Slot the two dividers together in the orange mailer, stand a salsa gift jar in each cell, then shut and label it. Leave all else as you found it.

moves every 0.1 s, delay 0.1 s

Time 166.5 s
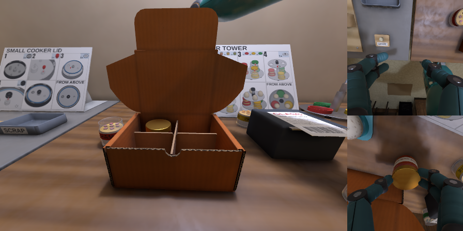C520 R518522332505598481593502536045t500469645i512530646m488532647e561457284 L408493289500600500600500497062t500540645i512461646m488461647e363443230 E502521

R528465511502472506500i500479494m500476493e518483496
R531468511502469507500t500527490e521487495
R531470509502469507500t500527491e522487494
R529475501502468506500t500526491e526488492
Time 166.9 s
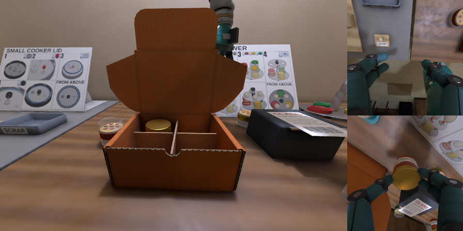C520 R531508337503599486569508572045t500469645i512530646m488532647e570451282 L408493289500600500600500497062t500540645i512461646m488461647e363443230 E502521

R527482494503468505500e531491490
R525484489503468505500e534492487
R525489485503468505500e536494485
R524494481503468505500e537497484
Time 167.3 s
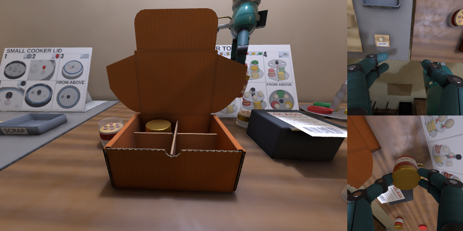C520 R542501333501600491527508596045t500469645i512530646m488532647e585447277 L408493289500600500600500497062t500540645i512461646m488461647e363444230 E502521

R522494478503468504500e537496480
R520496474503468503500
R519498472503468503500
R517498472503469503500
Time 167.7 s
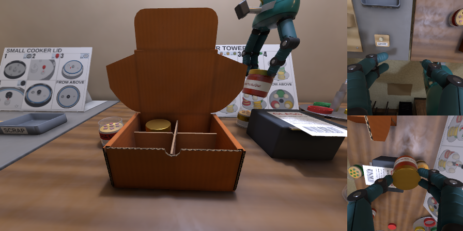C520 R551500322499600497478503598045t500469645i512530646m488532647e600447268 L408493289500600500600500497062t500540645i512461646m488461647e363443230 E502521

R514498471504469503500
R508498470504468502500
R502497468504468501500e520496478
R494497465504468501500e516494480
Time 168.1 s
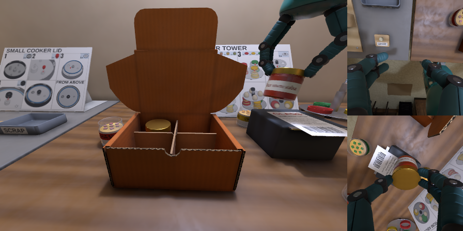C520 R554499309497600502436496577045t500469645i512530646m488532647e612446258 L408493289500600500600500497062t500540645i512461646m488461647e362443230 E502521

R486497464504468501500
R477499467504468500500
R469500473505469500500
R463502483505469500500
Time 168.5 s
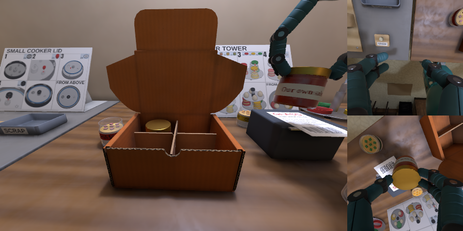C520 R545499296494600507408492538045t500469645i512530646m488532647e614445255 L408493289500600500600500497062t500540645i512461646m488461647e363444230 E502521

R460504492505468499500
R457506502505468498500e473503528
R455508510506469498500e469503529
R453510516506469498500e464506530
